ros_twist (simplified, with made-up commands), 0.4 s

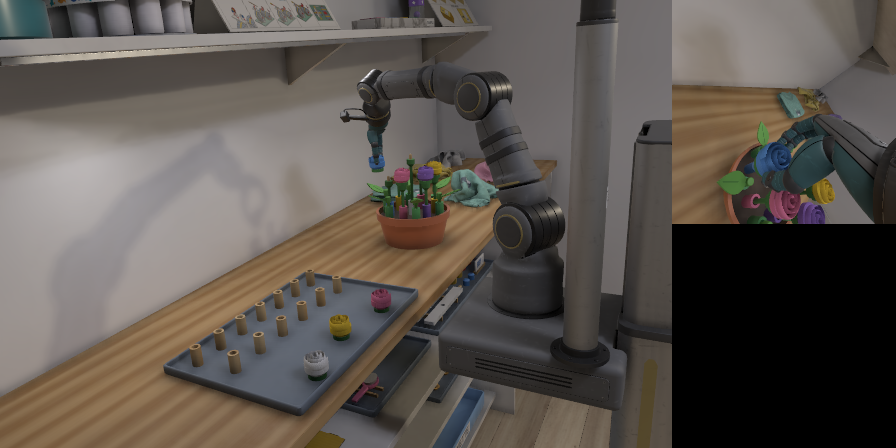R 502 -250 246, -2 1 -100, 40 -92 -2, 36, tips 13 14 104, 20 64 105, 6 63 105. Base. Camera -167 1029 524, 51 -81 -30, -85 -51 -8

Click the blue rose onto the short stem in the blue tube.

twist: {linear: {x: -0.011, y: -0.080, z: 0.003}, angular: {x: -0.02, y: 0.00, z: -0.05}}
gripper: {position: 0.022}
thumb: {thumb_x: 0.000, thumb_y: 0.000, thumb_z: 0.000}
index: {index_x: 0.000, index_y: 0.000, index_z: 0.000}
middle: {middle_x: 0.000, middle_y: 0.000, middle_z: 0.000}
cmd_vel: {linear: {x: 0.000, y: 0.000}, angular: {z: 0.000}}
